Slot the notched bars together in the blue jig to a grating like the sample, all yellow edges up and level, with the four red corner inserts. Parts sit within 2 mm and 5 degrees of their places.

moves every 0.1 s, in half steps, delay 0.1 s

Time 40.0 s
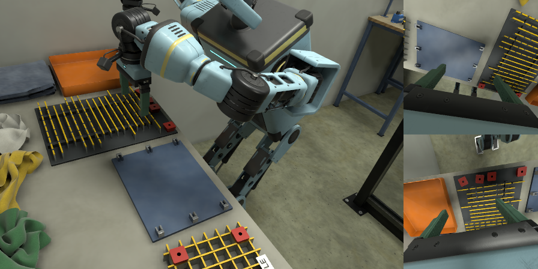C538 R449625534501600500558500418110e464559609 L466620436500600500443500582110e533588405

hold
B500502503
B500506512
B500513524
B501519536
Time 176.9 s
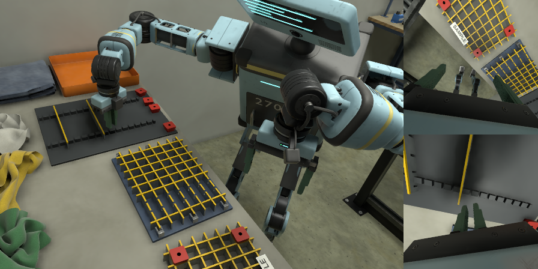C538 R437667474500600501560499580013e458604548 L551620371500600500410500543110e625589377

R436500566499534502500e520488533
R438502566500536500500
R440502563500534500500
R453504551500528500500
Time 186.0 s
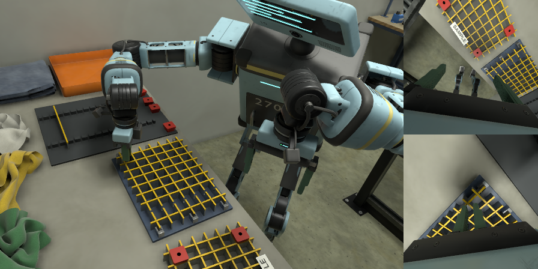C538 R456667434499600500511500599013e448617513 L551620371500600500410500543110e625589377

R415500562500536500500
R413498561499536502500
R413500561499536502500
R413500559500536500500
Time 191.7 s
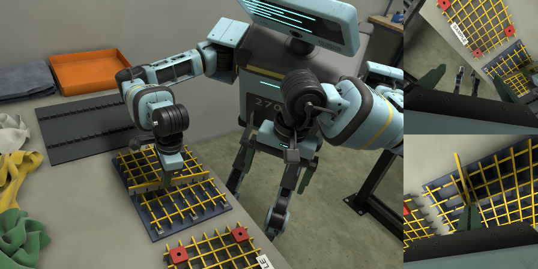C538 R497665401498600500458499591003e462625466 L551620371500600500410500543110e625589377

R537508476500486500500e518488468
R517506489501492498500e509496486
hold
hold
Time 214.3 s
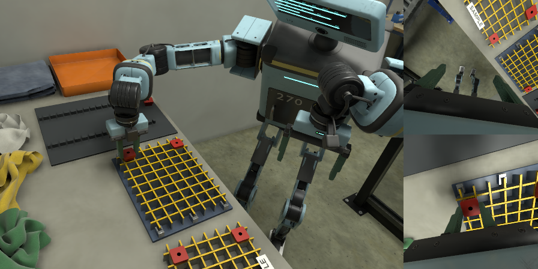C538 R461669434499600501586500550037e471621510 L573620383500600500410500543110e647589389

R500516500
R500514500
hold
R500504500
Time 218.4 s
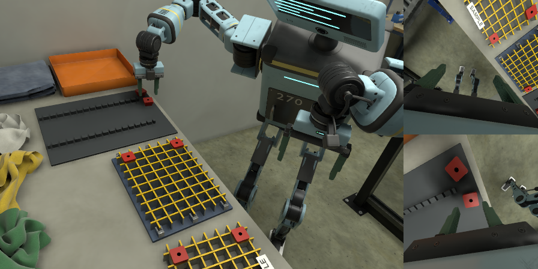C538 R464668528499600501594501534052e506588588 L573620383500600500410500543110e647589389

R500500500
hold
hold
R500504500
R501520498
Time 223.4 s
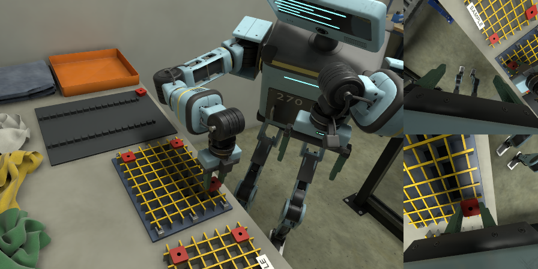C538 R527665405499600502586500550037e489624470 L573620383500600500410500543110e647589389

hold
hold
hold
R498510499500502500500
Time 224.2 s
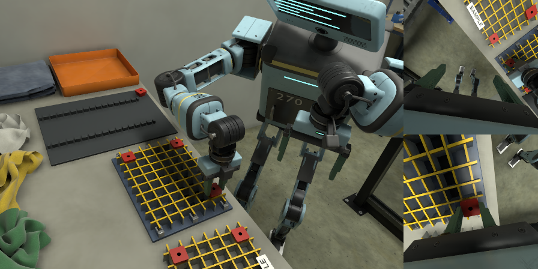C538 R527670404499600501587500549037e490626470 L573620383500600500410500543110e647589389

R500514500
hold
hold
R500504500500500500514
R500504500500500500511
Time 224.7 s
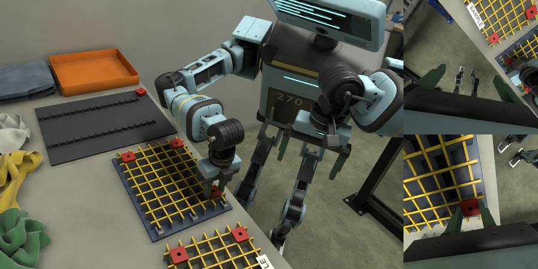C538 R527672404499600501587500549037e490627470 L573620383500600500410500543110e647589389

hold
hold
R499494502
R497474503
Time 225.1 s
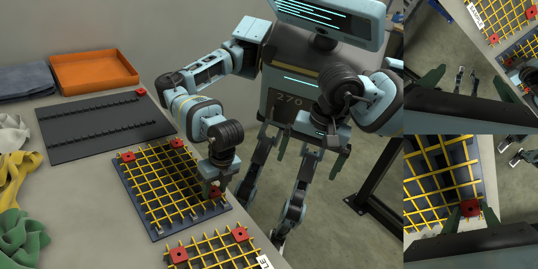C538 R527672405499600501587500550048e490627470 L573620383500600500410500543110e647589389

R494456511
R477466543500498500500
R459484579500494500504e448490570
R449496596500494500500e442494591
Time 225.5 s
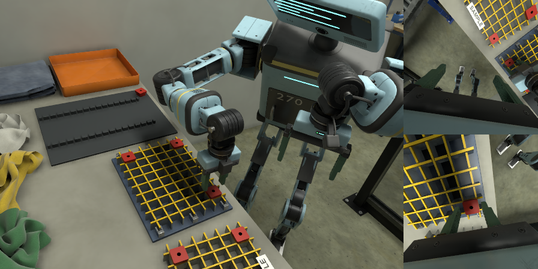C538 R524665411499600501586500550048e483624478 L573620383500600500410499543110e647589389

R449498596501494498500e448494598
R451500595501494498500
R450502597502494501500
R450502597502494501500
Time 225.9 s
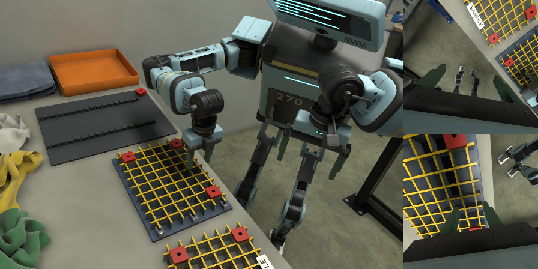C538 R513665432499600500584500554052e473623501 L573620383500600500410500543110e647589389

R450500597503494499500
R448500598500494500500
R449500596500494500500
R449500594502494501500
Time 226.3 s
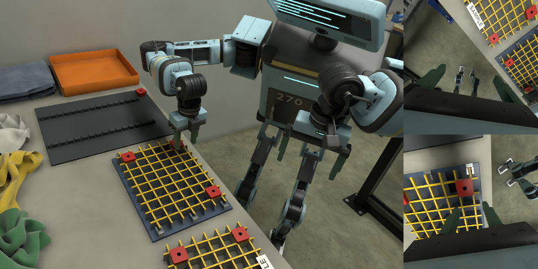C538 R501665454499600500581501558052e470618527 L573620383500600500410500543110e647589389

R449500594502494501500
R451500595501494498500
R450500597500494500500
R450500597500494500500
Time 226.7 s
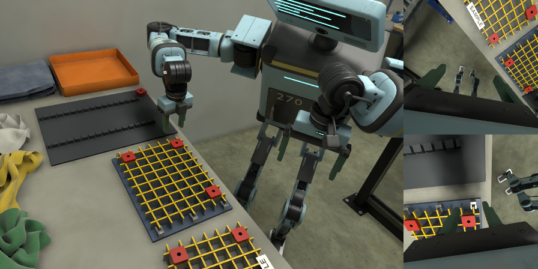C538 R491665475499600501578500562052e476607553 L573620383500600500410500543110e647589389

R449500596500496500500e554448600
R449500594500496500500e560456591
R449500596500494500500e564460584
R448500598502494501500
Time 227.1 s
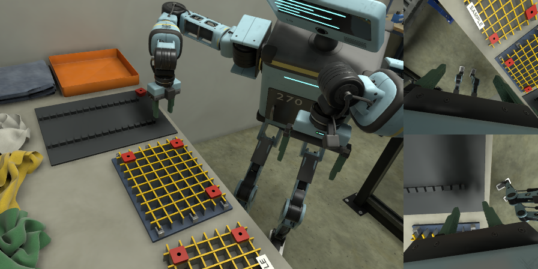C538 R479665496499600501576500565052e489597574 L573620383500600500410500543110e647589389

R449500596502494501500
R451500595500494500500
R451500595500494500500e558482545
R449500596502494501500e550490538
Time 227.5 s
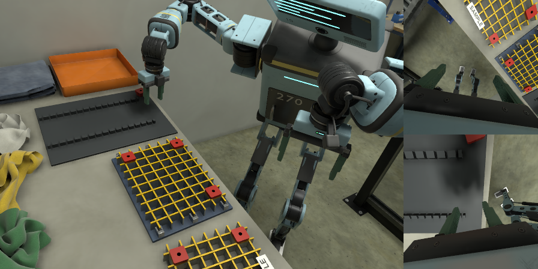C538 R468665517499600501573500569052e502591586 L573620383500600500410500543110e647589389

R449502596502494501500e542492529
R449504594500494500500e538494525
R455506585500494500500e529500520
R468510563
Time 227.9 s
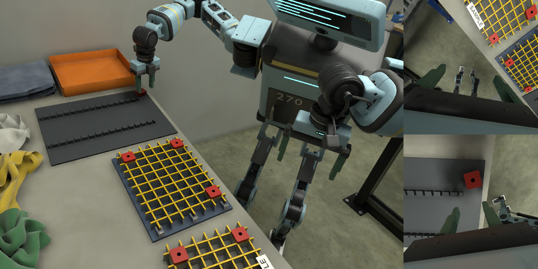C538 R457665538499600501570500572052e510590591 L573620383500600500410500543110e647589389

R481516538501498503500
R491512518
hold
hold
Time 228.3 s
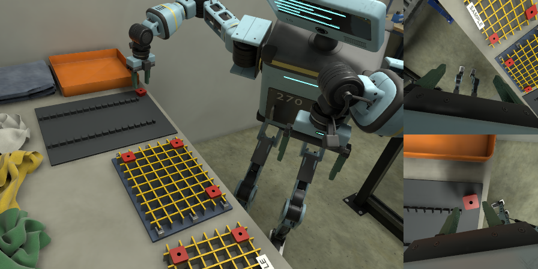C538 R454668545499600501568500573052e511590592 L573620383500600500410500543110e647589389

hold
R501518498501500498500
R501536498
R500536500
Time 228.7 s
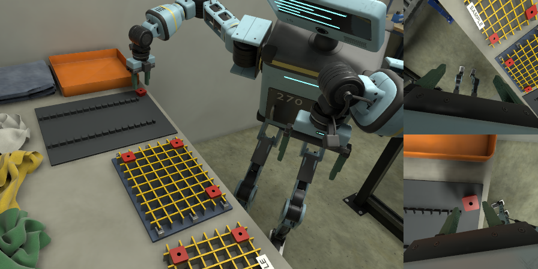C538 R454672545499600501568500573052e510591591 L573620383500600500410500543110e647589389

R500528500
R500516500
R500508500
hold
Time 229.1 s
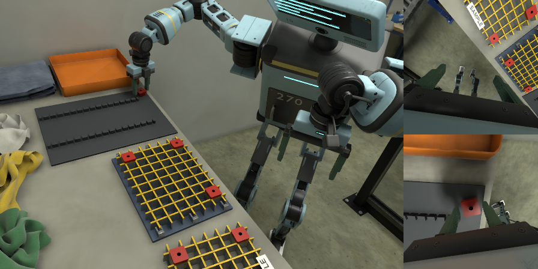C538 R454676545499600501568500573052e509591591 L573620383500600500410500543110e647589389

hold
R500498500500500500460
R500500500500500500460
R500500500500500500460
R500500500500500500462
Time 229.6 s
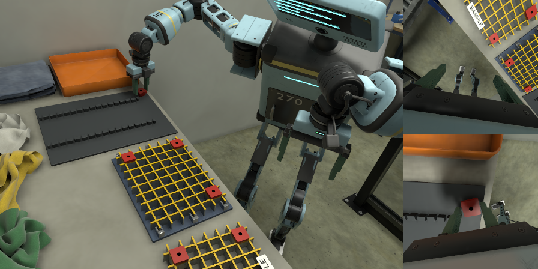C538 R454676545499600501568500573038e509591591 L573620383500600500410500543110e647589389

hold
hold
R501474498
R503448493e514494508
R510444463500502500500
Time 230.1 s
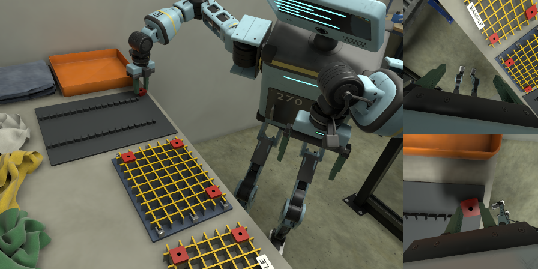C538 R454672545499600501569500573037e510590591 L573620383500600500410500543110e647589389

R517452427500504500500
R521472405500506500500
R521488399500506500500
R522496397498504499500e445516460
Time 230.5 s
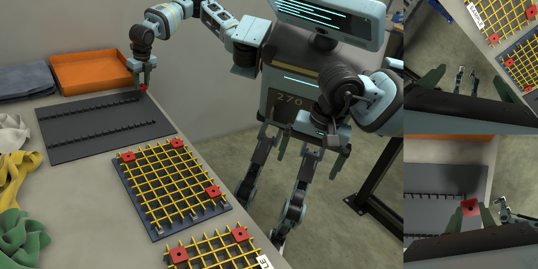C538 R458664528499600501571500570037e503590586 L573620383500600500410500543110e647589389

R525498396498504499500e439526451
R525498396500506500500e439528447
R525498394500506500500e436534437
R525500396500504500500
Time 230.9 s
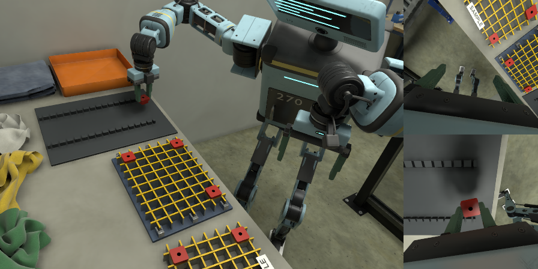C538 R463664506499600501574500567037e489596574 L573620383500600500410500543110e647589389

R523500395500504500500
R524500398500506500500
R525498396498506499500
R525498394498504499500
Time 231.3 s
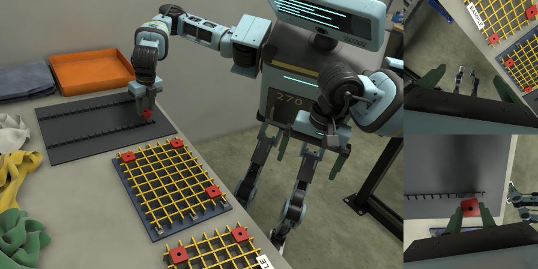C538 R468664483499600501576500564037e477605556 L573620383500600500410500543110e647589389

R523500395500504500500
R523500395500506500500
R525498396500506500500
R525498394499504502500e489532393
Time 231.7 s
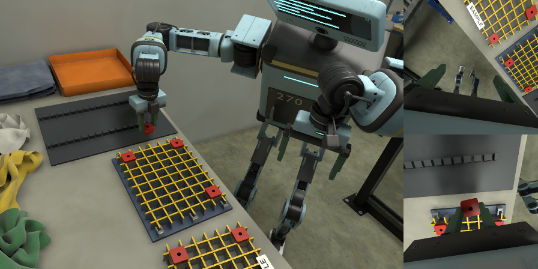C538 R473664460500600501579499561037e471616533 L573620383500600500410500543110e647589389

R525498396499504502500e497522390
R525498396500506500500
R524498398498506499500
R524500398497504501500
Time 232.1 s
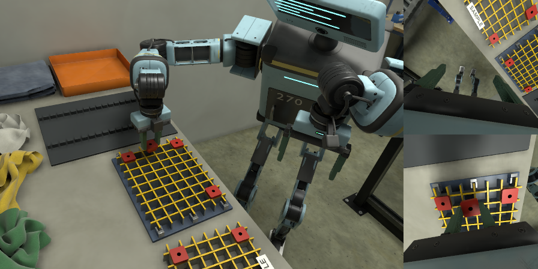C538 R478664437500600502581499558037e471621509 L573620383500600500410500543110e647589389

R525500396499504502500
R525498396500504500500
R523498395500506500500
R523498395497506501500
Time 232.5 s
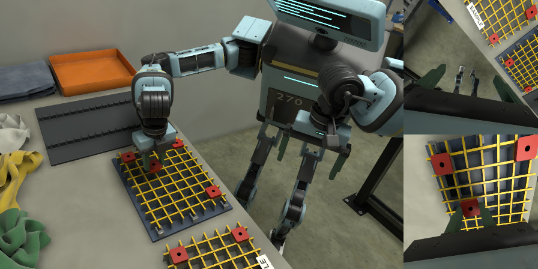C538 R484664414500600502583499555037e479622486 L573620383500600500410500543110e647589389

R525498396497504501500e555486405
R522500402499504502500e563480408
R520502407499504502500e569478413
R514506428497504501500e560484433
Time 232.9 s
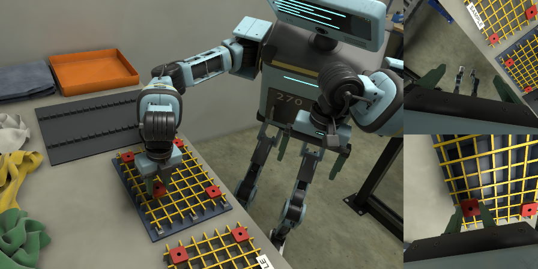C538 R489664392500600502585499552037e493618465 L573620383500600500410500543110e647589389

R509508454e542490458
R502506479
hold
hold
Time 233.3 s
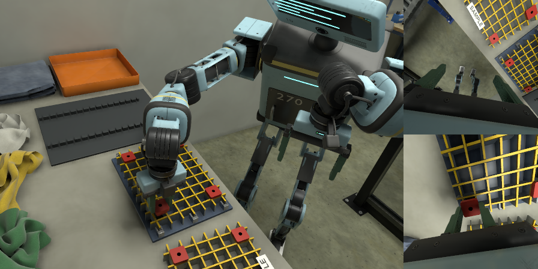C538 R491665383499600501586500551037e498617459 L573620383500600500410500543110e647589389

hold
R500512500
R500522500
R500526500
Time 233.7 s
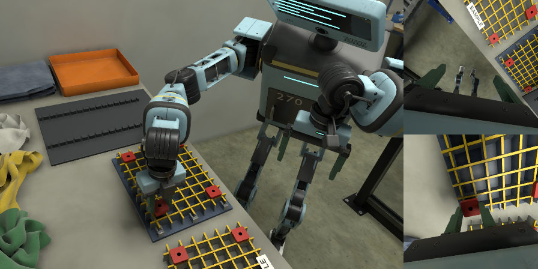C538 R491667383499600501586500551037e499618459 L573620383500600500410500543110e647589389

R500520500
R500516500
R501512498
R500508500
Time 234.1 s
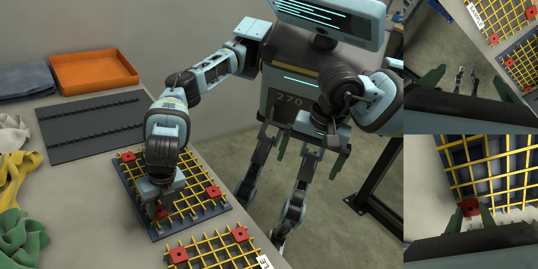C538 R491671383499600501586500551037e499620459 L573620383500600500410500543110e647589389

hold
hold
R500500500
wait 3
R500500500500500500515
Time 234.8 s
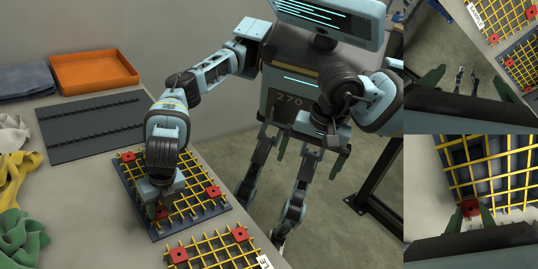C538 R491672383499600501586500551037e499620459 L573620383500600500410500543110e647589389

hold
hold
hold
R500490500
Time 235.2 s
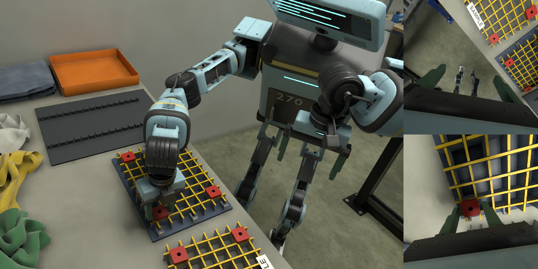C538 R491672383499600501586500551052e499620459 L573620383500600500410500543110e647589389

R500468500
R500440500
R500412500
R500398500500500500540
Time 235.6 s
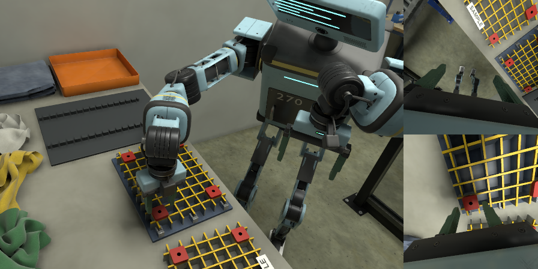C538 R491659383499600501586500551052e499614459 L573620383500600500410500543110e647589389

R502392501500500500540
R502400501500500500540
R500420500502500501540
R500444500502500501528
